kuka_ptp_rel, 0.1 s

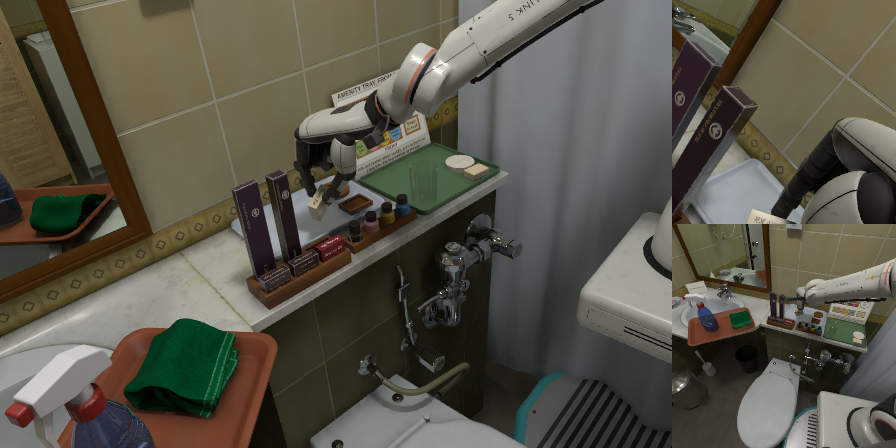R joints -38 6 116 117 -24 -89, 598 348 110, 27 8 -96, 94 21 28, 3, tips 22 48 176, 23 80 177, 9 64 89, -14 61 80, -31 59 72. Torso joints 390. Base. Camera -34 878 577, 63 -55 -55, -71 -69 -12

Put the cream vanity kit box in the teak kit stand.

PTP_REL {A1 0.25, A2 -0.36, A3 0.00, A4 4.55, A5 0.27, A6 -0.77}
GRIP(0.0)
